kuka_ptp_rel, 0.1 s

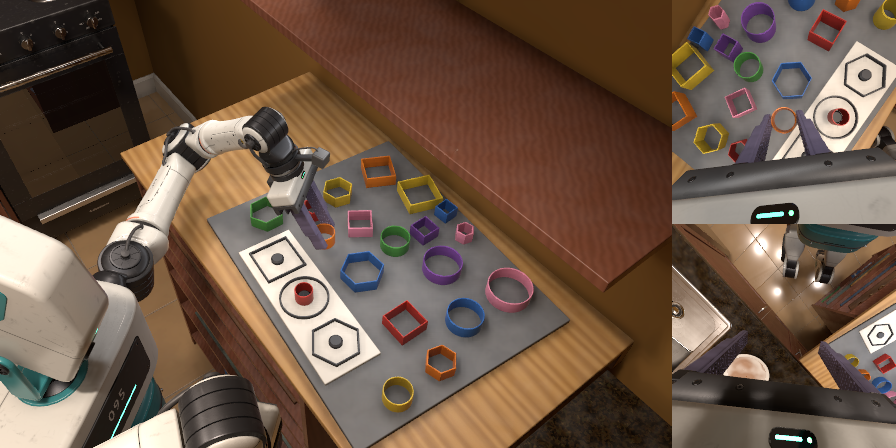R joints 159 9 -139 59 -21 109 -149, 418 -139 1173, 0 0 -100, 0 100 0, 128. L joints 77 93 -36 117 -79 106 24, 360 437 991, 37 -2 -93, -5 -100 0, 44. Torso joints 211. Base. Camera 553 -322 1911, -14 64 -75, 98 21 0

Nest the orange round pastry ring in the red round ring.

L: PTP_REL {A1 0.61, A2 -2.82, A3 1.08, A4 2.58, A5 0.42, A6 1.71, A7 4.89}
L: GRIP(40.8)
